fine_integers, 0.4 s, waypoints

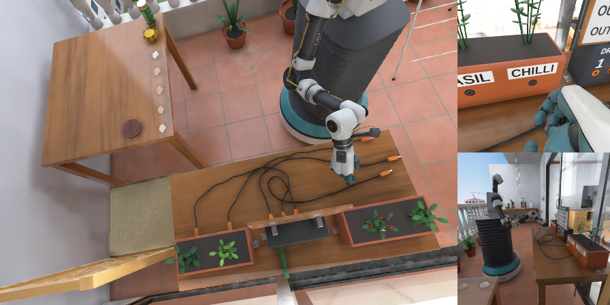R 564 -356 72, 37 39 -84, 66 -75 -5, 12, tips 17 28 106, 17 66 108, 6 44 74, -10 40 66, -21 39 59. Base. Camera 632 -730 1020, -36 0 -93, 44 88 -17
56425,-35643,7203,-26285,-9780,-7365,1201,1689,2786,10631,1730,6620,10792,606,4354,7419,-1004,4034,6598,-2139,3889,5947,0,0,0

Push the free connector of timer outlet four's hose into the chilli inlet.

56734,-20214,4085,-22487,-15687,-6496,1212,1653,2755,10665,1720,6594,10781,598,4369,7446,-1008,4043,6546,-2121,3859,5933,4,5,3
